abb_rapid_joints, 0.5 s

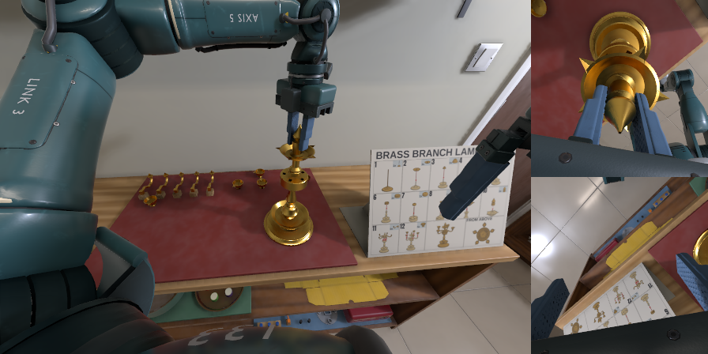R joints 139 43 -100 114 -48 97 -109, 319 -148 343, 0 0 -100, 0 100 0, 110. L joints 130 28 -113 86 -55 91 25, 470 133 308, 0 0 -100, -44 -90 -1, 26. Torso joints 345. Base. Head 26 37. Camera 107 38 486, 72 35 -60, 44 -90 0
T_ROB_R: MoveAbsJ [139.1,42.6,-100.0,114.4,-47.7,97.1,-108.7], vmax, fine, tool0;
T_ROB_R: g_MoveTo 110.0;
T_ROB_L: MoveAbsJ [130.4,27.7,-112.6,86.2,-55.4,91.4,25.4], vmax, fine, tool0;
T_ROB_L: g_MoveTo 26.4;
Set_torso [344.6];
Set_base [0.0,0.0,0.0];
Set_head [25.8,37.2];

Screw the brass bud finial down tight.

T_ROB_L: MoveAbsJ [124.3,29.3,-103.8,85.7,-61.1,96.2,-28.2], vmax, fine, tool0;
T_ROB_L: g_MoveTo 0.7;
Set_base [0.0,-0.1,0.0];
